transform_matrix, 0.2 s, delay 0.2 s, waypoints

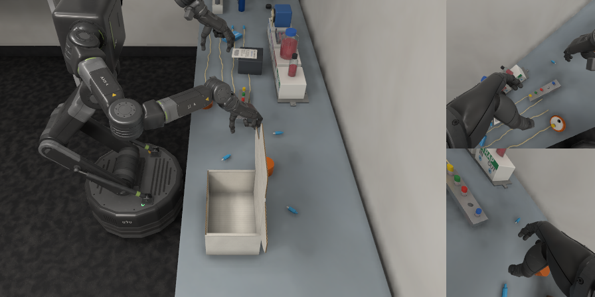R 559 -302 89, 1 -5 -100, 95 32 -1, 69, tips 15 5 124, 24 89 126, 6 89 126, -10 40 66, -22 39 59. L 459 -69 278, 0 1 -100, -100 2 0, 78, tips 15 1 124, 24 -91 125, 6 -94 125, -10 -40 66, -21 -39 60. Base. Camera 476 -1303 1018, 1 69 -72, 100 0 0
right matrix: -0.324 0.946 0.008 0.559 0.945 0.324 -0.054 -0.302 -0.054 -0.010 -0.999 0.089; gripper: 0.069; thumb: 0.015 0.005 0.124; index: 0.024 0.089 0.126; middle: 0.006 0.089 0.126; ring: -0.010 0.040 0.066; little: -0.022 0.039 0.059
left matrix: -0.023 -1.000 -0.002 0.459 -1.000 0.023 0.008 -0.069 -0.008 0.002 -1.000 0.278; gripper: 0.078; thumb: 0.015 0.001 0.124; index: 0.024 -0.091 0.125; middle: 0.006 -0.094 0.125; ring: -0.010 -0.040 0.066; little: -0.021 -0.039 0.060
base: 0.000 0.000 0.000

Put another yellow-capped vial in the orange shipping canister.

right matrix: -0.074 0.997 -0.020 0.589 0.975 0.068 -0.211 -0.354 -0.209 -0.035 -0.977 0.090; gripper: 0.077; thumb: 0.015 0.001 0.124; index: 0.024 0.093 0.126; middle: 0.006 0.093 0.126; little: -0.021 0.039 0.059
left matrix: 0.000 -1.000 0.000 0.496 -1.000 0.000 0.001 -0.052 -0.001 0.000 -1.000 0.223; gripper: 0.056; thumb: 0.015 -0.012 0.124; index: 0.024 -0.078 0.125; middle: 0.006 -0.082 0.125; ring: -0.010 -0.040 0.067
base: -0.001 0.000 0.000
